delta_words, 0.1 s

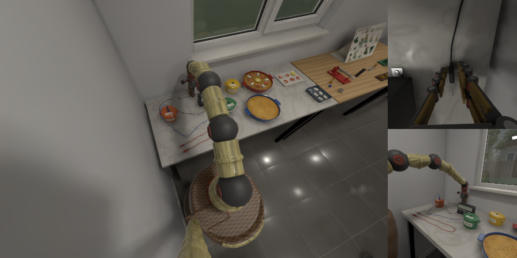R -15 866 863, -2 100 6, -43 -6 90, 25. Camera 887, 0 86 50, 100 0 0

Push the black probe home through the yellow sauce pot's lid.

R down 3 tipaway 0 close 25
